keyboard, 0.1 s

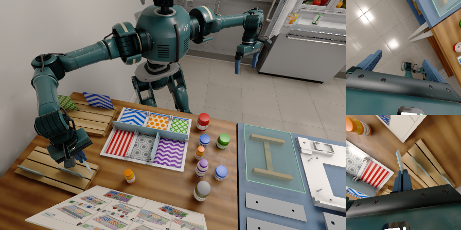R -306 587 258, -1 100 -1, -75 -1 -66, 2. L 391 526 733, 15 95 -26, -86 0 -51, 110. Base. Camera 710, 3 78 62, 100 -3 0

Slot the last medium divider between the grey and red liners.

R> d12 r1 w10 e4 x2
